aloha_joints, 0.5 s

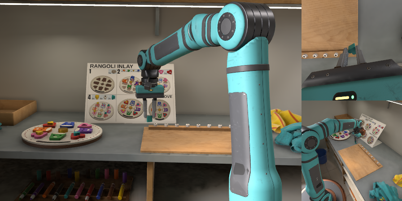R joints -50 4 103 -1 72 18, 464 482 81, 1 -1 -100, -53 85 -1, 23. Camera -779 -64 404, 90 39 -19, 40 -92 2
[-0.878, 0.076, 1.802, -0.011, 1.264, 0.321, 0.21]

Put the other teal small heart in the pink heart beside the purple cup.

[-1.093, 0.249, 1.586, -0.002, 1.301, 0.751, 0.19]
